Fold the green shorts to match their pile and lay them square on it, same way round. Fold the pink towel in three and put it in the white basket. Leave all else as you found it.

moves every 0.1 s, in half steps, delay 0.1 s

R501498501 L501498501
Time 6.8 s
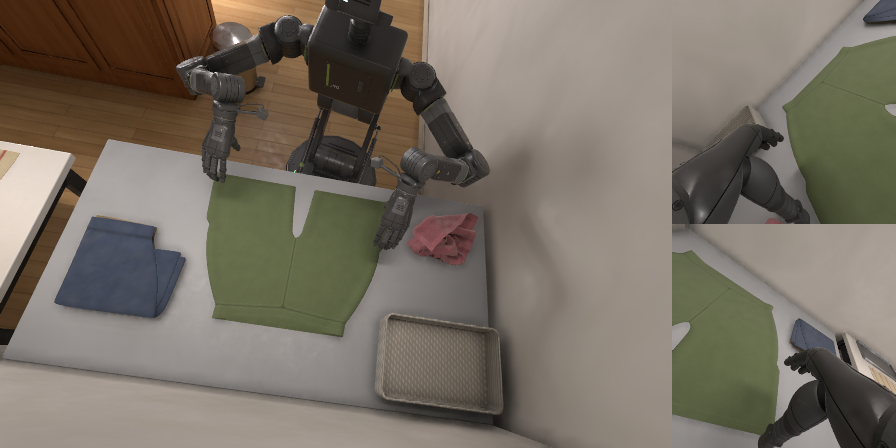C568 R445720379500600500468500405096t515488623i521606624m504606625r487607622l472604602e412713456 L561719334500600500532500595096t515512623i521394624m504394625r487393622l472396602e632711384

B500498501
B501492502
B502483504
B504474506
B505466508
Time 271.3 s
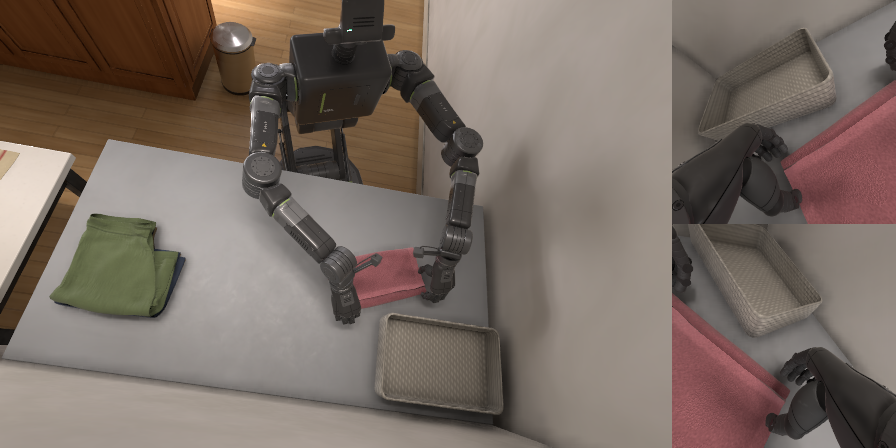C568 R538747283501598518535516408056t515511624i521582625m504582625r488583622l473586609e473690354 L598747298490598515483484597056t515489624i521418625m504418625r487417621l472415610e618696392

R515500505494494500500 L471498494
R518500505494494500500 L465500494496502496500e477494489
R521500505494494500500 L462502494496502496500
R519502507496494501500 L462500494
R517502507496496501500 L468502497497500497500
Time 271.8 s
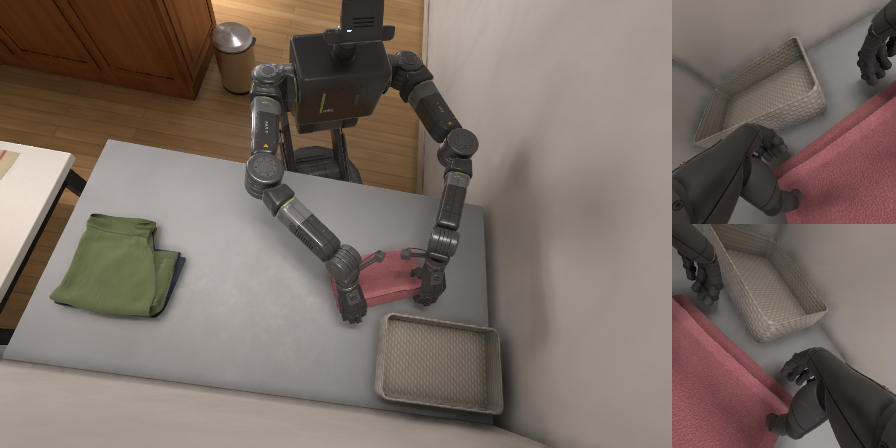C568 R543748284500599514540512409056t515511624i521582625m504582625r488583622l473586609e475690354 L590748295493599512484487598056t515489624i521418625m504418625r487417621l472415610e613694389

R511502506 L477500499
R505500506500498500500
R501498504500498500500
hold
L500498503
hold
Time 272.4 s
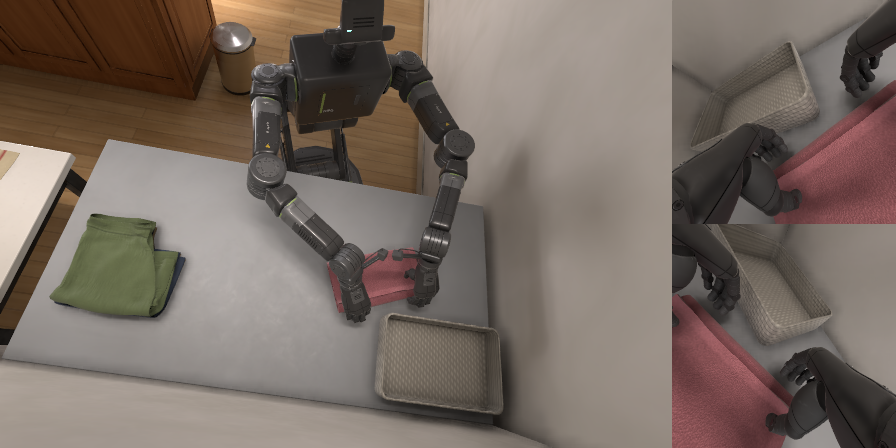C568 R544748284500599513542512410056t515511624i521582625m504582625r488583622l473586609e476690354 L587748294494599511483488598056t515489624i521418625m504418625r487417621l472415610e611695389

hold
L498498504
hold
hold
L501498504
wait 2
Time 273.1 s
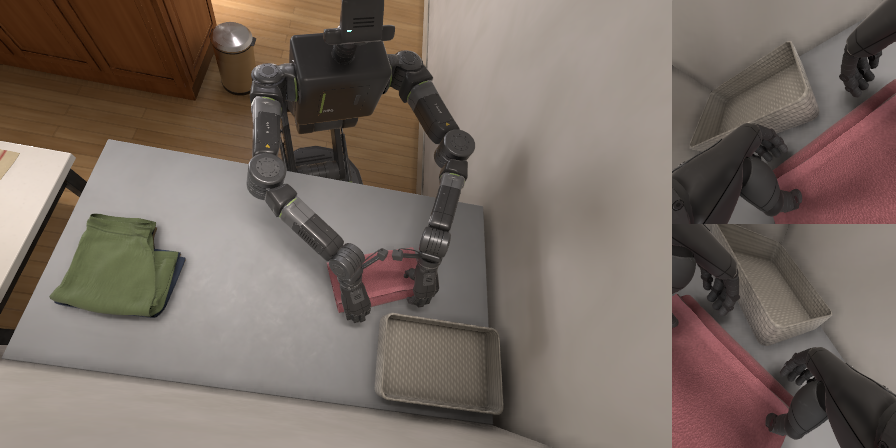C568 R544748284500599513542512410056t515511624i521582625m504582625r488583622l473586609e476690354 L587748295494599511483488598056t515489624i521418625m504418625r487417621l472415610e612695389

R500502503 L500502503
R499506501e508500500 L500506503
R500512500 L500512500
R500514500 L500514500
R501518501 L499518501
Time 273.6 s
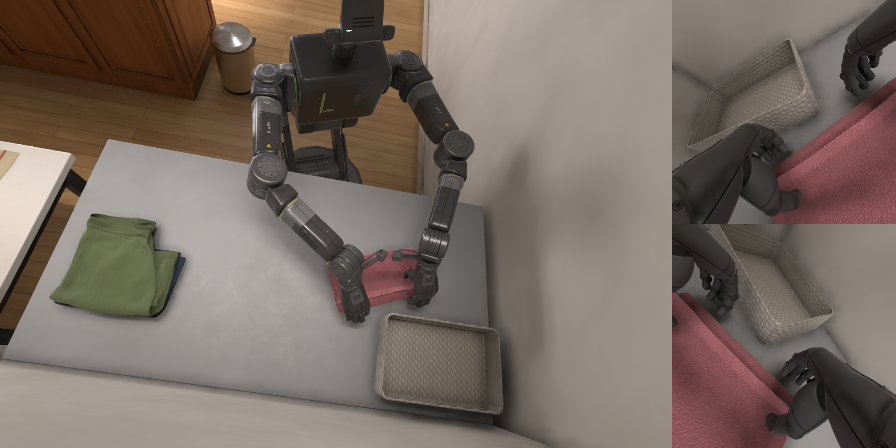C568 R544750284500599513542512410056t515511624i521582625m504582625r488583622l473586609e477690354 L587750294494599511483488598056t515489624i521418625m504418625r487417621l472415610e612695389

R501518501 L500518500
R501518501 L500518500
R500518503 L501516501
R499514501 L500514503
R499508501 L500510503497500500500
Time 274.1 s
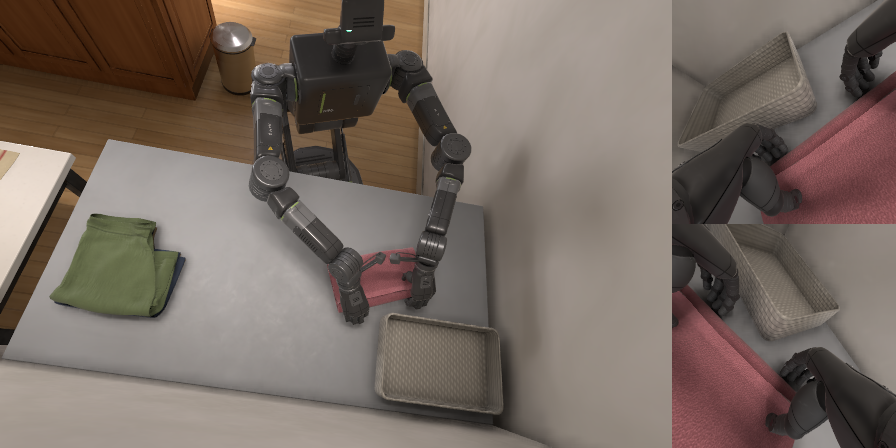C568 R544756284500599513542512410056t515511624i521582625m504582625r488583622l473586609e478694354 L588756294494599511483488598056t515489624i521418625m504418625r487417621l472415610e611699388

hold
R500500503
hold
Lt500500501
hold
R498498504t500506500i500495500m500495500r500495500l500495500 Lt500494500i500505500m500505500r500505500l500503500
R498500507 L498500507t500495500
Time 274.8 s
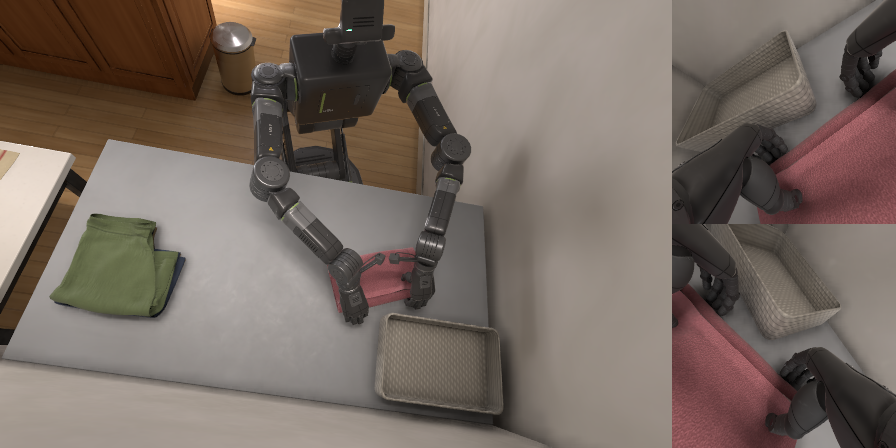C568 R544756284500599513542512410054t515512625i521581625m504581625r488582622l473584609e478694354 L588756294494599510483489598055t515488625i521419625m504419625r487418621l472416610e611699388

R497500508t500506500i500495500m500495500r500495500l500496500 L498500510i500505501m500505500r500505500l500503499
R495500510i500495500m500495500r500495500l500496500 L498500510501500499500t501496500i500505500m500505500r500505500l500503499
R495500510t500504500i500495500m500495500r500495500l500496500 L498500510t501496500i500505500m500505500r500505500l500504500
R497500508503500500500t500504500i500495500m500495500r500495500l500496500 L498500510503502500500t500496500i500505500m500505500r500505500l500506500
R497500508t500504500i500495500m500495500r500495500l500496500 L500500508504502502500t500496500i500505500m500505500r500505500l500506500
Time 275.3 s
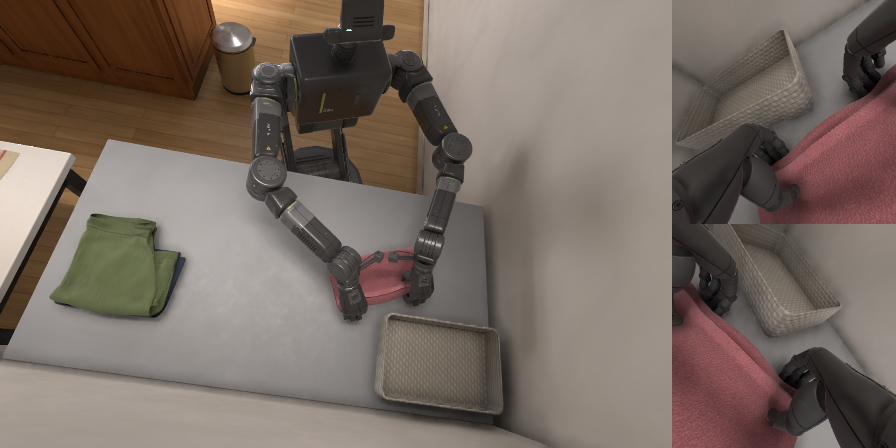C568 R544756285500599513542512410040t515518624i521573625m504573625r488574622l473577609e476693354 L587756296495599511483488598040t515482624i521427625m504427625r487426621l472422609e612699389

R497500508504500502500t500504500i500495500m500495500r500495500l500496500 L500500508504500502500t500496500i500505500m500505500r500504500l500505500
R497500508504500502500t500504500i500495500m500495500r500495500l500496500 L500500508504500502500t500496500i500505500m500505500r500504500l500506500
R497500508504500502500t500504500i500495500m500495500r500495500l500495500 L500500508503500500500t500496500i500505500m500505500r500504500l500505500
R497500508504500502500t500504500i500494500m500495500r500495500l500495500 L500500508504500502500t501496500i500505500m500505500r500504500l500505500
R497500508505500503500t500504500i500494500m500495500r500495500l500495500 L500500508506500500500t500496500i500506500m500505500r500504500l500505500
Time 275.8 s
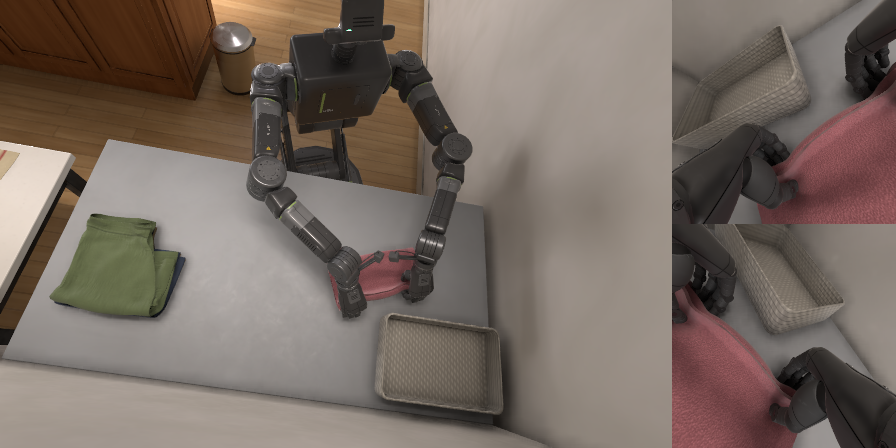C568 R543756287498599517542516411025t515525624i521566626m504564625r488565622l473569609e476693354 L587756297494599515484484597026t515475624i521435626m504436625r488434621l472432609e612699389

R497500508505500503500t500504500i500494500m500495500r500495500l500495500 L500500508506500500500t500496500i500506500m500505500r500504500l501505500
R497500508505500503500t499505500i500493499m500495500r500495500l500495500 L500500508506500500500t500495500i500506500m500505500r500504500l501505500
R495500507507500502500t499505500i500493499m500495500r500495500l500495500 L500500508507500502500t500495500i500507500m500505500r500504500l500505500
R497500508507500502500t499506500i500493500m500495500r500495500l500495500 L500500508507500502500t500495500i500508499m500506500r500504500l500505500
R495500507505498503500t499506500i500495500m500494500r500495500l500495500 L500500508506500500500t500494500i500509499m500506500r500505500l500505500
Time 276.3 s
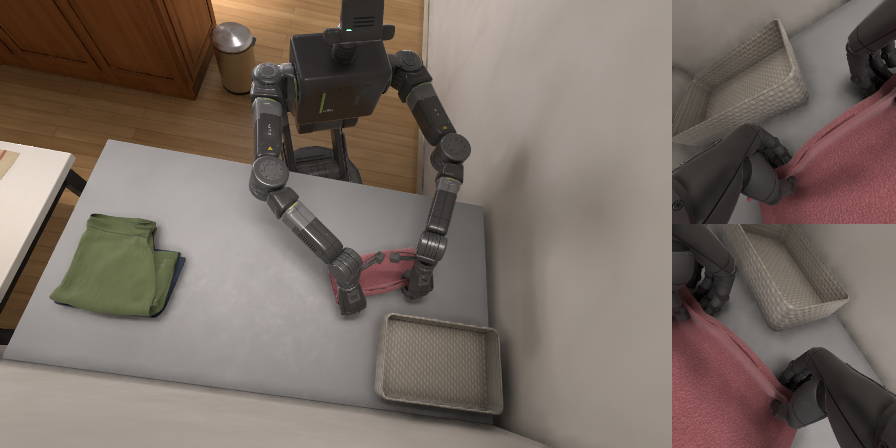C568 R542756288496597522541522412014t516529625i521558626m504558626r488557622l472561609e478694354 L586756299492597521484478596015t515472625i521442626m504443626r488440621l472440609e610699388

R497500505t499507499i500493499m500494499r500494500l500494500 Lt500492500i500509499m500506500r500505500l500505500
Rt499504499i500492499m500493499r500494500l500494500 L501500504t500497499i500503499m500507499r500505500l500505500
Ri500492499m500493499r500494500l500494500 Li499502499m500508499r500505500l500505500
Ri499497499m500493499r500495499l500494500 Lt501484497i499510497m500504498r500507500l500506500
Rt500513497i499493497m501496498l500495500 Lt503467490i499517494m501506496r500507500
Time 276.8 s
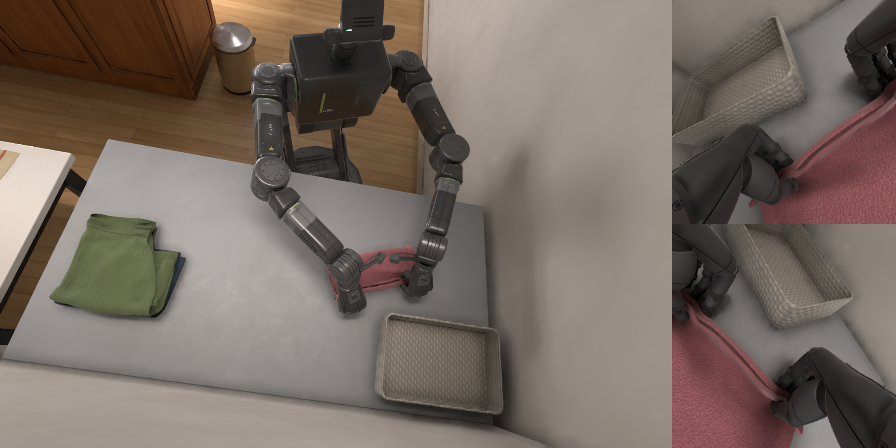C568 R542756289495597523542523412011t516527626i522553626m503552627r487549622l472553610e479694354 L586756299492597522484477596012t515474626i521446626m504449627r487447622l472447609e609699388

Rt502529491i498485494m501493496 Lt505455480i498523489m501509493
Rt504542482i497477490m501490494r500499500 Lt505452476i496526487m501513492
Rt505545478i497475488m501488493
Ri497475488m502487493 Lm501513493
Rt504544477i496474487m502486493
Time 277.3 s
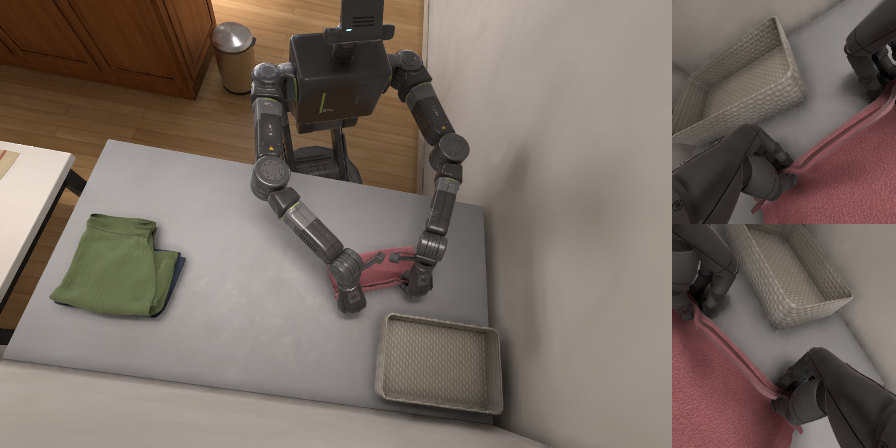C568 R542756289495597524542523412006t517531625i521552626m506552626r487547622l472549610e479694354 L586756299492597522485477596006t516468625i521447626m504448626r487452622l472451609e609699388

hold
R499500501 L503500503
R497490503497502500500t504544477 L503492503499500499500
R498480504496502498500 L503480506
R495464507495500497500 L502466509496500498500
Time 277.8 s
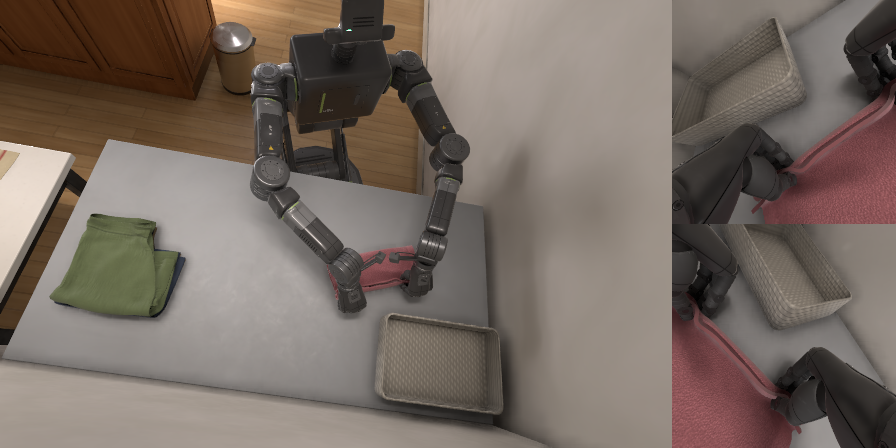C568 R542755289495597523541523412005t517532625i522552626m504552626r487547622l472549610e478693354 L586755299493597522485477596005t516468625i521447626m504448626r487452622l472451609e610699388

R495452510493500498500 L499454511493500498500t505455477e522472510
R494446514493500498500t504544477 L498448515490498498500
R495448518492502497500 L499448517490498498500
R495450521492502497500 L497450521492500500500
R493452522492500497500 L496452522492500500500
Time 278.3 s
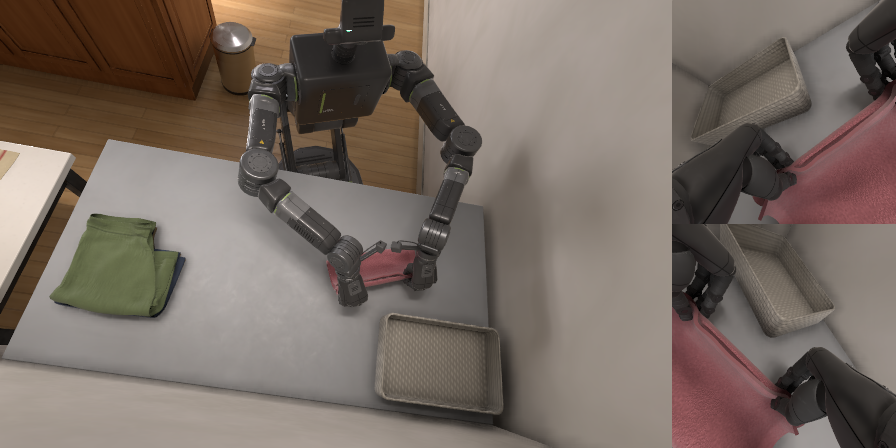C568 R541745291498599517541516410005t517532625i522552626m504552627r487547622l472549610e471687355 L586745302494599516484484597005t516467625i521447627m504448626r487452622l472451609e616692391

R493452522492500497500m502485492 L497450524490500498500
R493452522492500497500 L497452524490500498500
R495450521492500497500 L497450521492500500500
R495450518490500495500t504544477 L498450518492500500500
R495448515492500494500 L498450515490498498500e512474511
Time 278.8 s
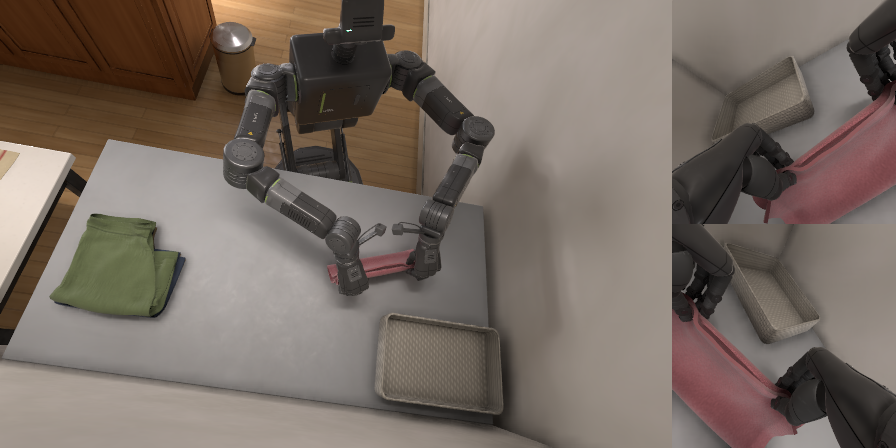C568 R540732296501600509542507409004t517532625i522552626m501551626r487547622l472549610e462678357 L584732307495600507484492598005t516467625i521446627m504448626r487452622l472451609e624686396

R495448512492500494500 L498450513490498498500i497528486m502515492e509472510
R497448511492500497500i496473486 L499448511492500497500e507474510
R495448510492502497500 L499450511492500497500e505476509
R497458508493500498500 L500458508493500498500
R497470505495500497500 L500470506494500500500t505456477
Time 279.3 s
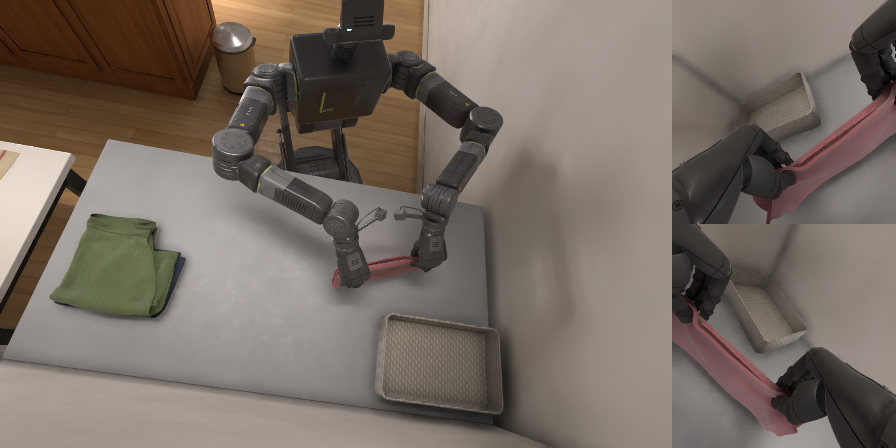C568 R539721298505600502541500409004t517534625i522553627m501551626r487547622l472549610e458673358 L584721309497600500483500599005t515467625i521446627m501448626r487451622l472451609e626680398

R499482501 L500480503
hold
R500496503
hold
hold
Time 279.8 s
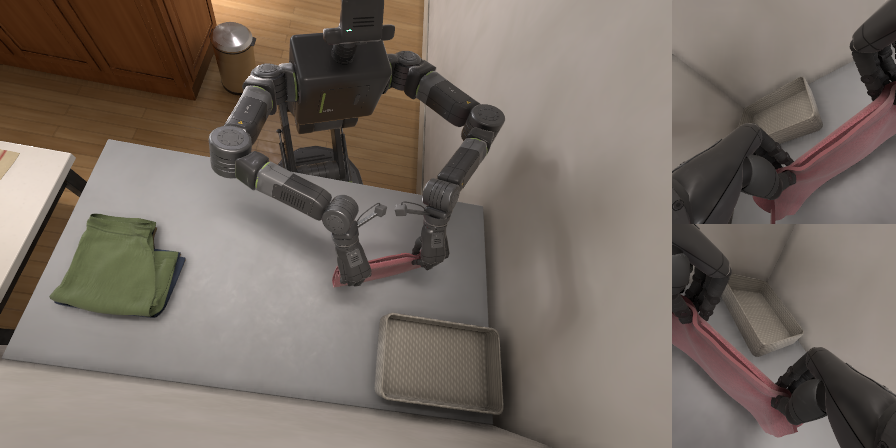C568 R539718299506600501541498409004t517534625i522554627m501551627r487547622l472549610e457672359 L584718309497600498483501599004t515466625i521446627m501448626r487451622l472451609e627678399

Li497529486
hold
hold
hold
hold
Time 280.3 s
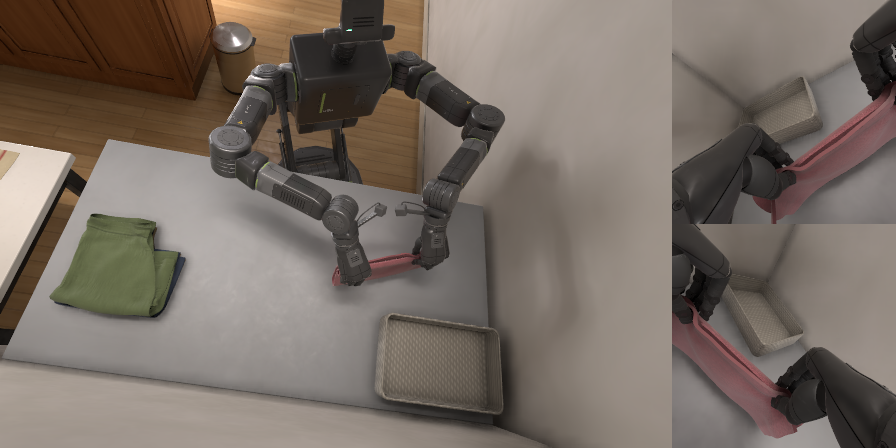C568 R539718299506600501541498409004t517534625i522554627m501551627r487547622l472549610e457672359 L584718309497600498483501599004t515466625i521446627m501448626r487451622l472451609e627678399

hold
hold
hold
hold
hold
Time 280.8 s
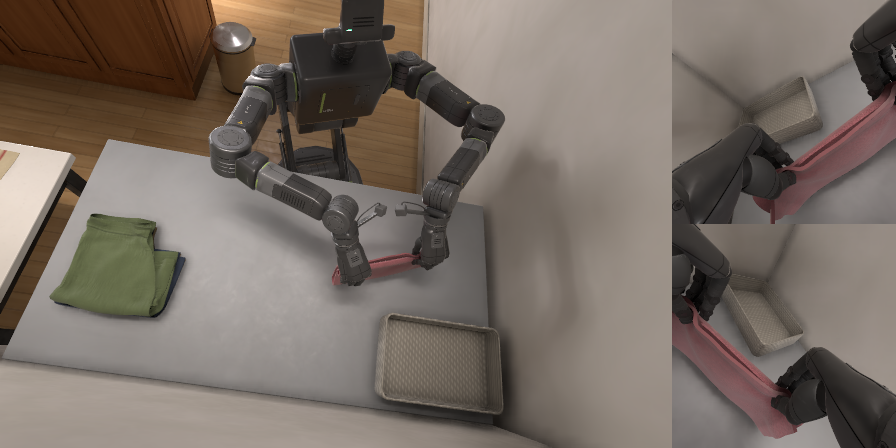C568 R539718299506600501541498409004t517534625i522554627m501551627r487547622l472549610e457672359 L584718309497600498483501599004t515466625i521446627m501448626r487451622l472451609e627678399

hold
hold
hold
hold
R501496501 L503498503
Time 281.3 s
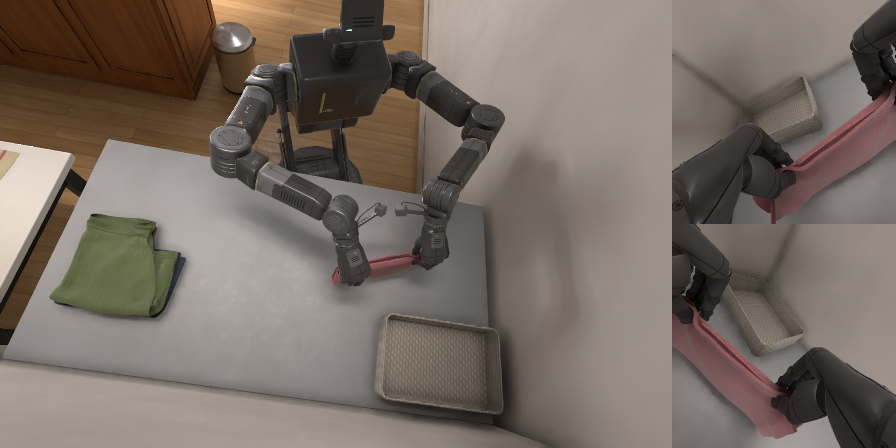C568 R539718299506600501541498409004t517534625i522554627m501551627r487547622l472549610e457672359 L584718309497600498483501599004t515466625i521446627m501448626r487451622l472451609e627678399

R510492502497502500500 L511494498497502500500
R521488500497504500500 L524488494497504500500
R537482499496508498500 L540482488494506500500
R550478499496510498500 L550478484494510500500
R555476499494512500500 L558476481494510500500
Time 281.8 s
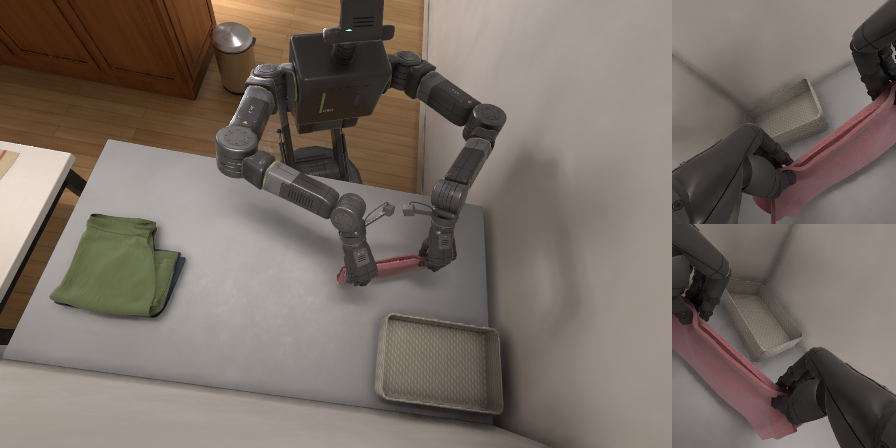C568 R546715298507600498537496407004t517534625i522554627m501551627r487547622l472549610e463670359 L591716307497600496487504599004t516466625i521446627m501448626r487451622l472451609e629679401

R557476498494512500500 L559476482494510500500
R555476496493512498500 L556476482493510501500
R554476497493510498500 L553476482492512500500
R552476499493510498500 L553476482492512500500
R552474499493510498500 L553476482494512500500
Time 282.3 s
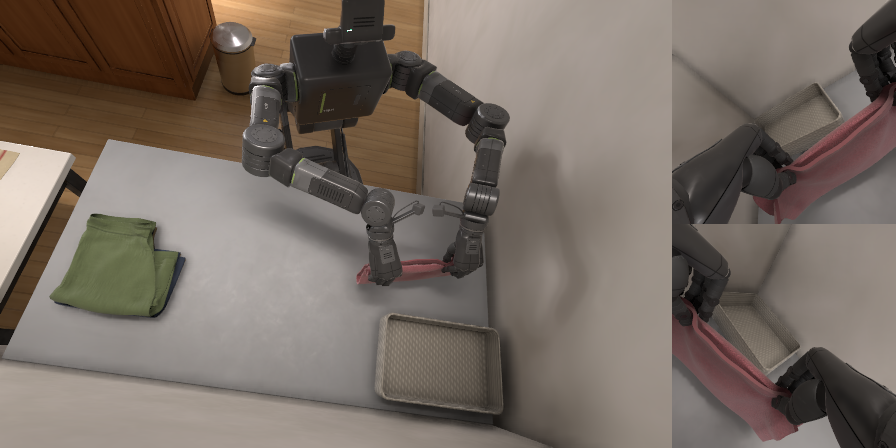C568 R559711297507600493529492405004t516534625i522554627m501551627r487547622l472549610e476668359 L604711302496600491496509600004t516466625i521446627m501448626r487451622l472451609e632680403

R554474497493512498500 L555476480494510500500t505456477
R554476497493512498500 L553476482492510500500
R554476497495512497500 L553476482492510500500
R551476497495510497500 L552476483494510500500
R541480498496508498500 L540478485494508500500
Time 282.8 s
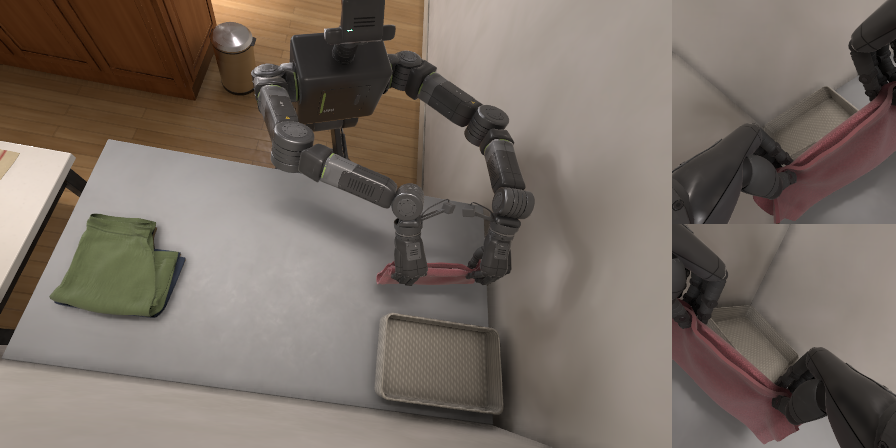C568 R575704295507599487518486403004t516534625i522554627m501552627r487547622l472549610e496667363 L620705296495599486506514599004t517466625i521445627m501448627r487452622l472451609e631682402

R528486499496506498500 L530484489494506500500
R514490501e528512504 L514490495496504498500
Le495494497
hold
hold
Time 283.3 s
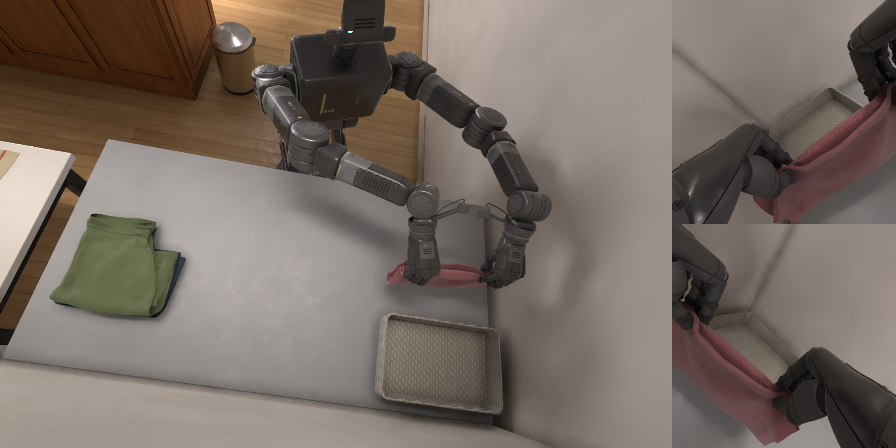C568 R579703295508599486515485402004t516534625i522554627m501552627r487547622l472549610e502668365 L624703294495599485509516598004t517465625i521445627m501448627r487452622l472451609e629681400

hold
hold
hold
R494498503
R494498503
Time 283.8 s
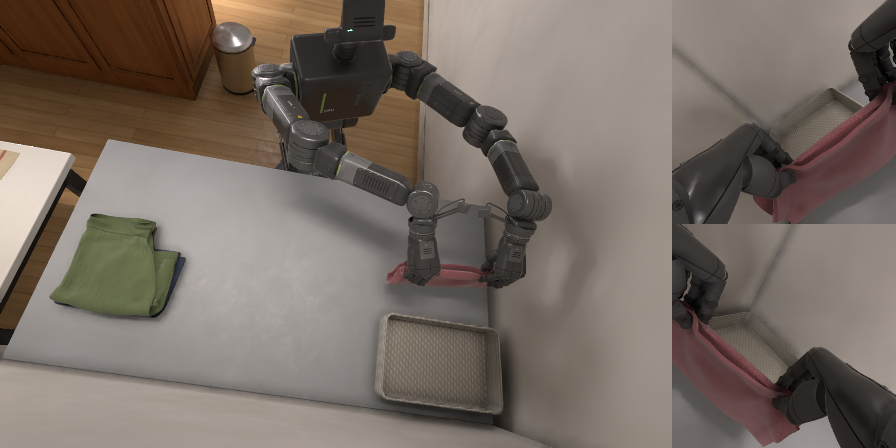C568 R579703295508599486515485402004t516534625i522554627m501552627r487547622l472549610e502668365 L624703294495599484509516598004t517465625i521445627m501448627r487452622l472451609e630680401

hold
hold
hold
hold
hold
B503502499
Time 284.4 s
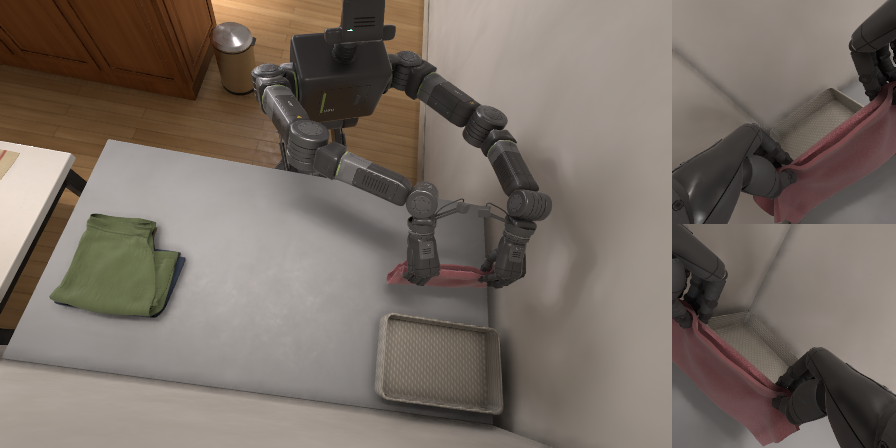C568 R579703295508599486515484402004t516534625i522554627m501552627r487547622l472549610e502668365 L624703294495599484509516598004t517465625i521445627m501448627r487452622l472451609e630680401

B513507493
Rt505542478 B526515485
B537522478
B543525475
B545526474
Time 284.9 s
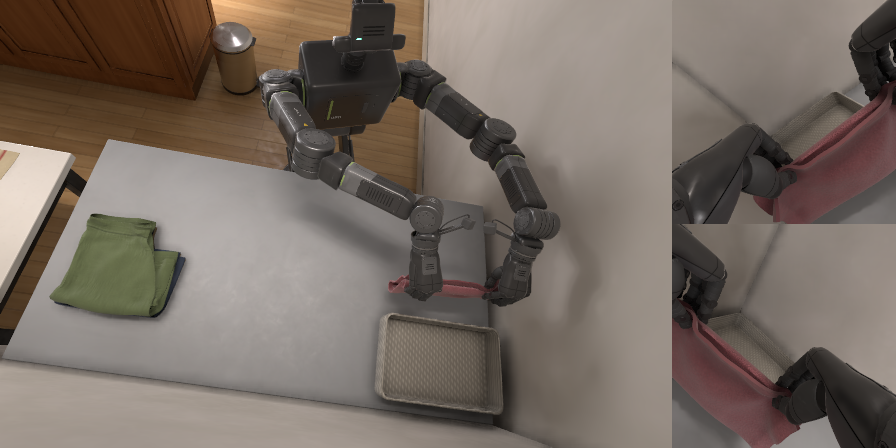C568 R581703279507599485510485402003t515534624i522554627m501552627r487547622l472549610e508668354 L626704276494599485515516598004t517465625i521445627m501448627r487452622l472451609e637681382

B542524476
B534519481
B522513487
B509505494
hold
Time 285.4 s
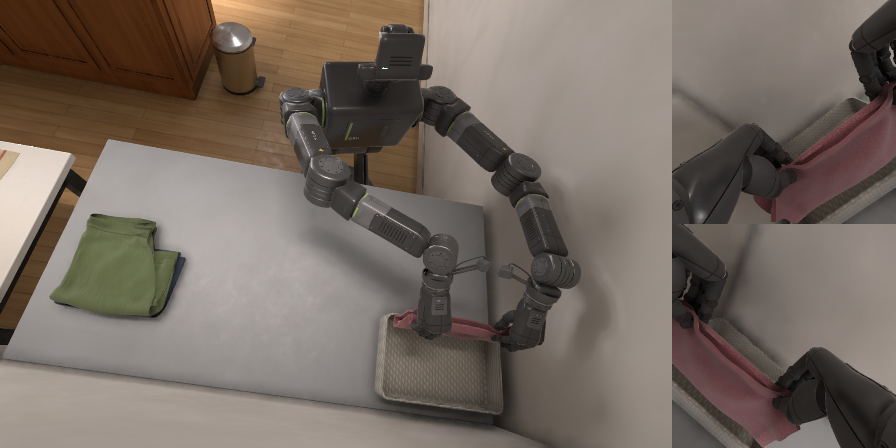C568 R582703263506599485504485401003t515534624i522554627m501552627r487547622l472549610e512667343 L627704256493599485521516596004t518465625i521445627m501448627r487452622l472451609e645680363

hold
hold
hold
hold
hold
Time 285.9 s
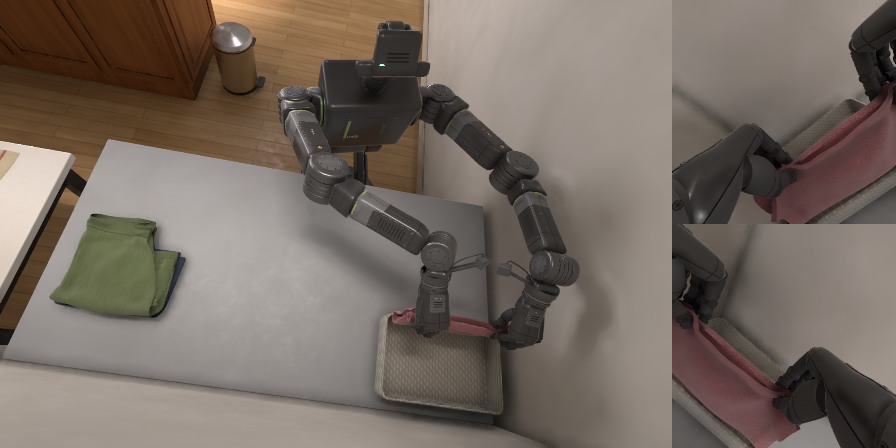C568 R582703263506599485504485401003t515534624i522554627m501552627r487547622l472549610e513668343 L626704257493599485521516596004t518465625i521445627m501448627r487452622l472451609e644681362

hold
hold
hold
hold
hold
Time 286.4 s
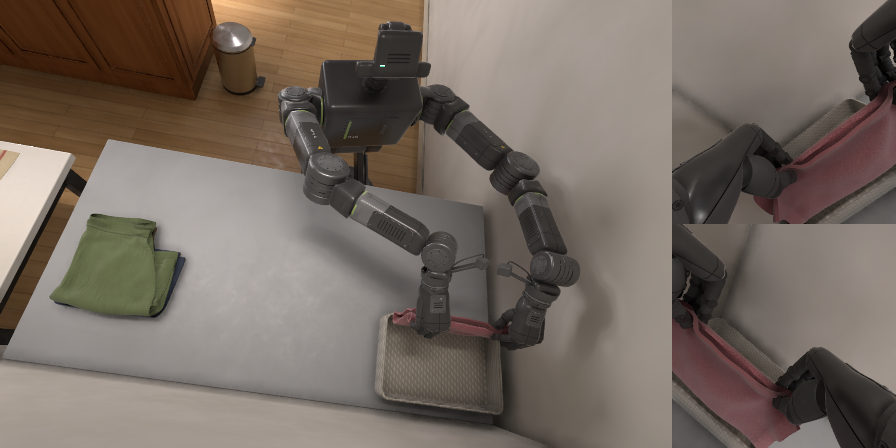C568 R581703264506599485503484401003t515534624i522554627m501552627r487547622l472549610e513668342 L626703258493599485521516596004t518465625i521445627m501448627r487452622l472451609e645680363

hold
hold
hold
hold
hold
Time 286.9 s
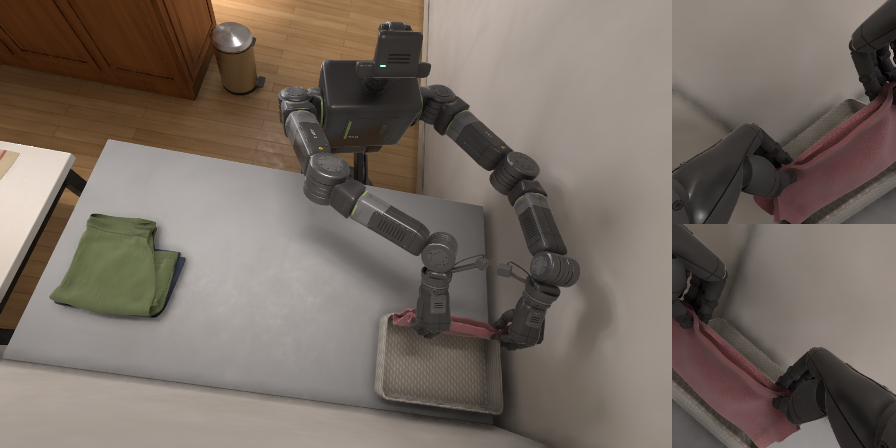C568 R581703264506599485504484401003t515534624i522554627m501552627r487547622l472549610e513668342 L626703258493599485521516596004t518465625i521445627m501448627r487452622l472451609e645680363

hold
hold
hold
hold
hold
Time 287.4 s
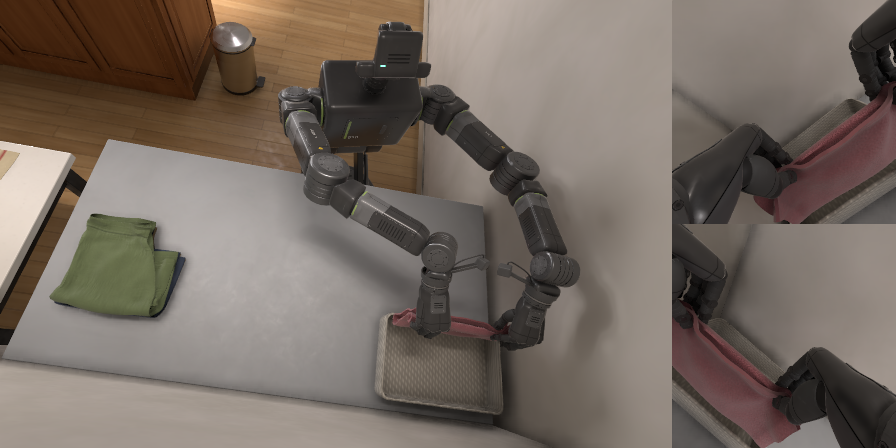C568 R581703264506599485503484401003t515534624i522554627m501552627r487547622l472549610e513668342 L626703258493599485521516596004t518465625i521445627m501448627r487452622l472451609e645680363

hold
hold
hold
hold
hold
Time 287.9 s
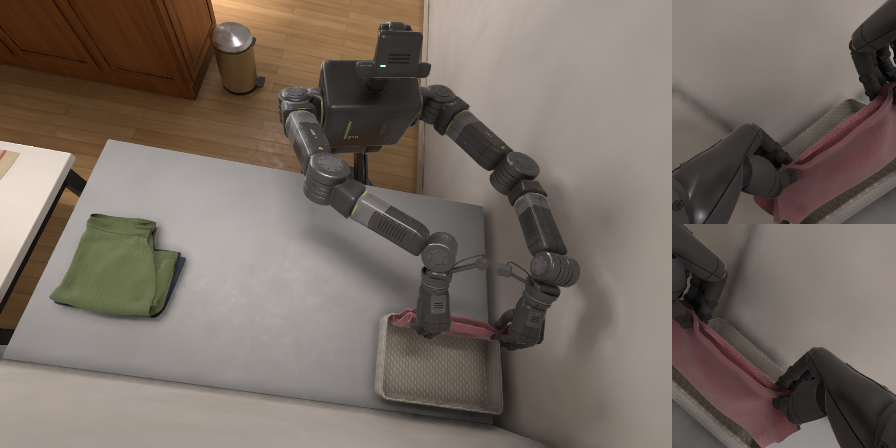C568 R582703264506599485504484401003t515534624i522554627m501552627r487547622l472549610e513668342 L626703258493599485521516596004t518465625i521445627m501448627r487452622l472451609e645680363

hold
hold
hold
hold
hold
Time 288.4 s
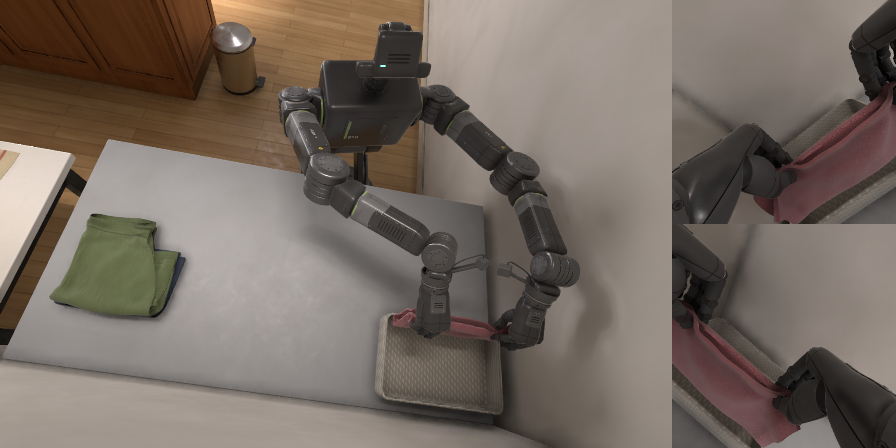C568 R582703264506599485504484401003t515534624i522554627m501552627r487547622l472549610e513668342 L626703258493599485521516596004t518465625i521445627m501448627r487452622l472451609e645680363

hold
hold
hold
hold
hold
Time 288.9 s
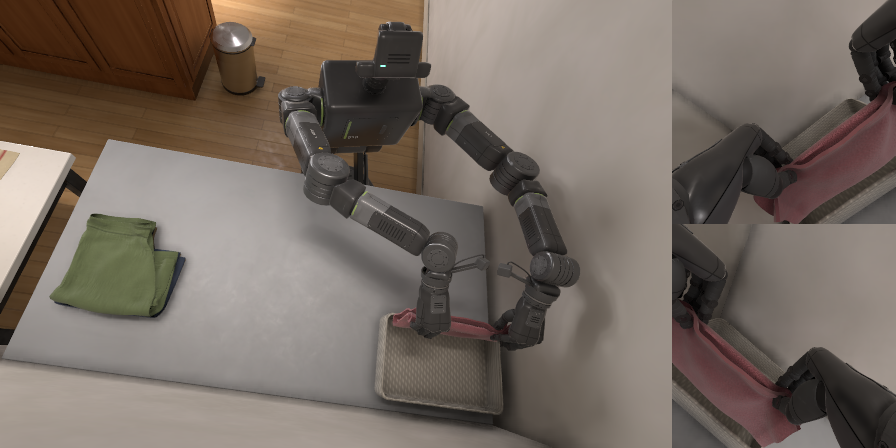C568 R581703264506599485504484401003t515534624i522554627m501552627r487547622l472549610e513668342 L626703258493599485521516596004t518465625i521445627m501448627r487452622l472451609e645680363

hold
hold
hold
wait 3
R497500494497500500500 L499500496497500500500
R499506487494500500500 L499504487496500501500
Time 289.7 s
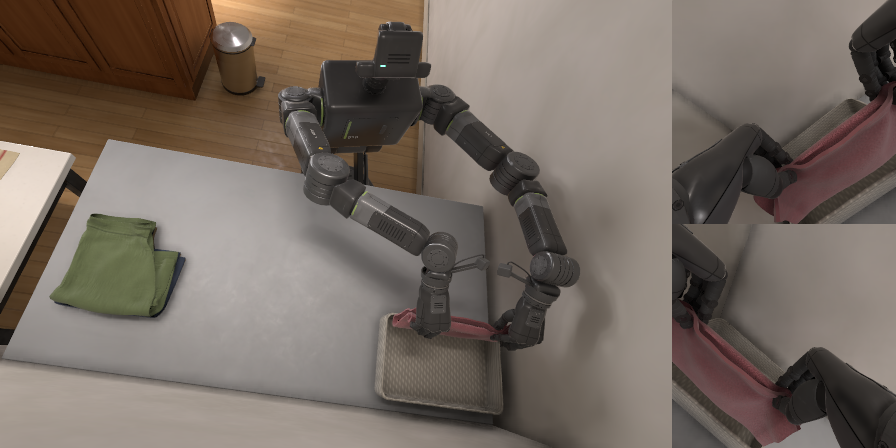C568 R582703264506599485503484401003t515534624i522554627m501552627r487547622l472549610e513668342 L626703258493599485521516596004t518465625i521445627m501448627r487452622l472451609e645680363

R498514480492502500500e512530492 L500512479493500501500
R498520477492502500500e512540489 L498518477491500502500
R497526484e506542489 L498524483493500501500
R497528494 L499528493
R499530501 L499528501499500499500
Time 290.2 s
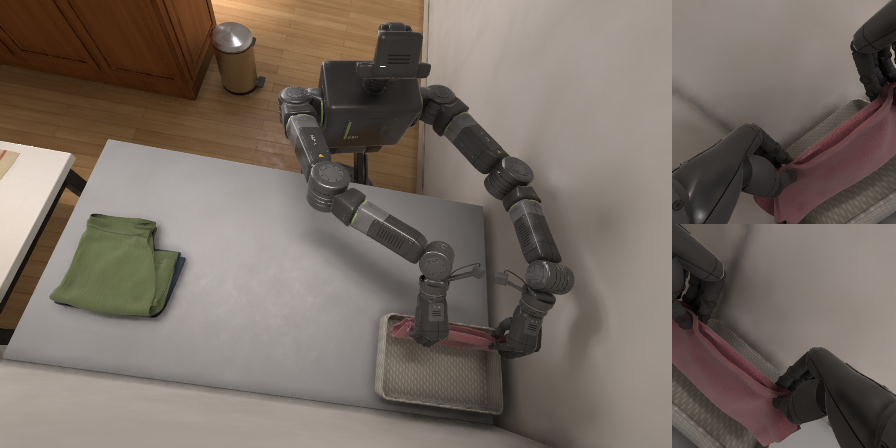C568 R582708258506598480503480402003t515535624i522554627m501552627r487547622l472549610e515674341 L627708252492598480521521596004t518465625i521445627m501448627r487452622l472451609e642684360

R497534503501500499500 L497534505501500499500
R497538503 L498536504504500499500
R496538501503500500500 L496538501504502499500
R497538503503500500500 L496538501
R497536503503500500500 L497538503501500499500
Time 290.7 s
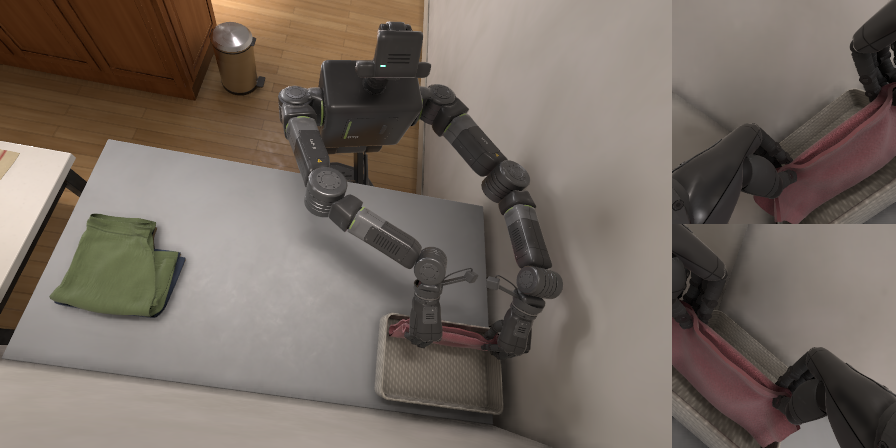C568 R582718258506598481503481402003t515535624i522554627m501552627r487547622l472549610e514679339 L626718252493598483521518596004t518465625i521445627m501448627r487452622l472451609e642688360

R497534500e507534493 L499534501
R496534498e503538495 L497534500
R496530498 L497528497500500500500
R496518498 L497520500
R497508500 L499506501
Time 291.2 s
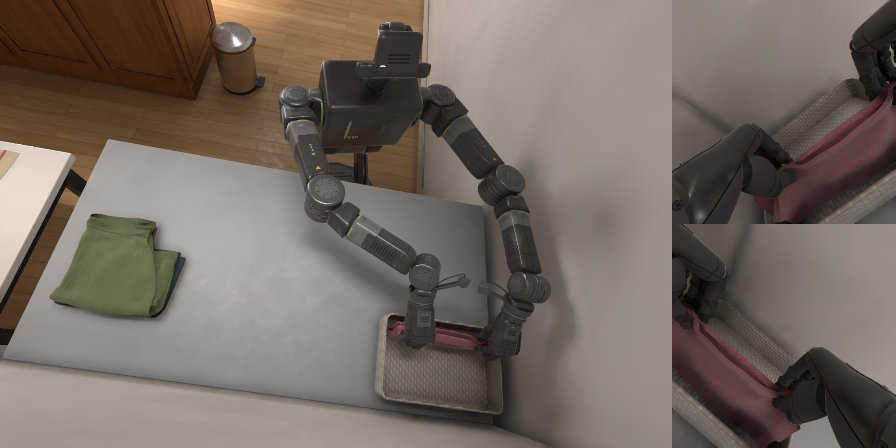C568 R582726257506598482503482402003t515535624i522554627m501552627r487547622l472549610e513685338 L627727251493598484521517596004t518465625i521445627m501448627r487452622l472451609e642693360

hold
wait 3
L497498503
L496498504
R497496505 L494496503
L496496504
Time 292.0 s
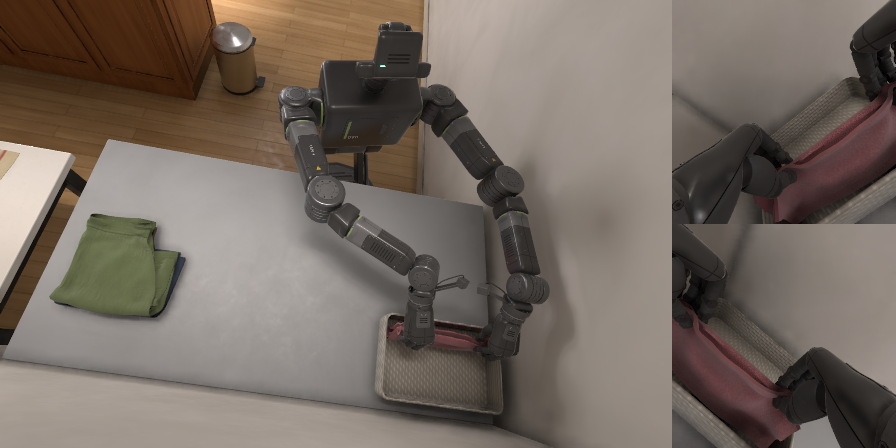C568 R582727257506598482503482402003t515535624i522554627m501552627r487547622l472549610e514686338 L626728251493598484521518596004t518465625i521445627m501448627r487452622l472451609e642693359

hold
hold
hold
hold
hold
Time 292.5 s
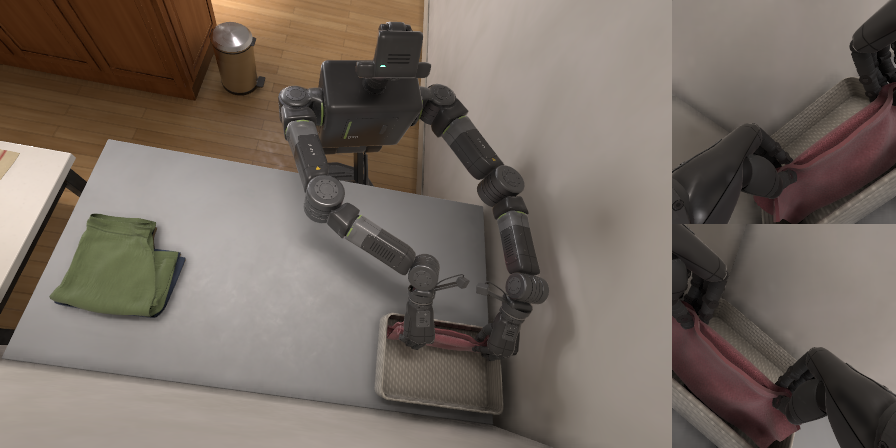C568 R582727258506598482503482402003t515535624i522554627m501552627r487547622l472549610e513686338 L626727251493598484521518596004t518465625i521445627m501448627r487452622l472451609e642693359

R497498500 L497496503
R496500496499500499500 L497500497497500500500
R495504491496500498500 L495504491493500501500
R494510484492500500500 L494510484491500502500
R493514477489502499500 L494514478487500504500
R493518474487502498500 L496516477486500502500
